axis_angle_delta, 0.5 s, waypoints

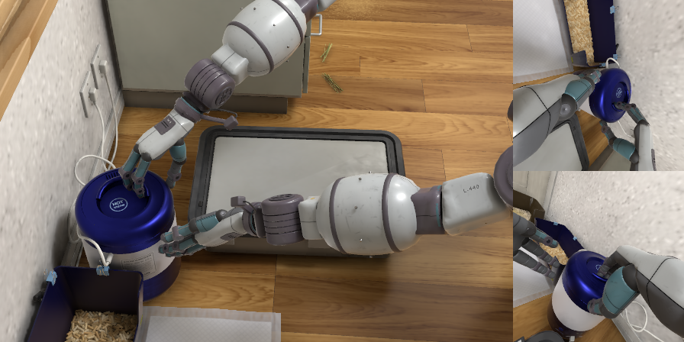R 853 -602 249, 27 2 -96, 96 -13 27, 53, tips 23 21 153, 29 94 155, 7 96 153. L 833 -499 279, -13 -99 -5, -63 5 77, 34, tips 72 -128 91, 37 -177 120, 7 -189 126. Camera 1369 351 1396, -45 -53 -72, -76 65 -1

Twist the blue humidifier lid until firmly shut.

right position: -0.5 0.7 -0.2; rotation: 0.95 0.31 0.10 0.8; gripper: 3.8; thumb: 0.3 4.2 -1.2; index: 0.0 -3.2 -0.9; middle: 0.0 -1.6 -0.2
left position: 1.1 1.3 1.5; rotation: -0.23 0.82 0.53 22.2; gripper: 3.4; index: 0.0 0.0 0.0; middle: 0.0 0.0 0.0
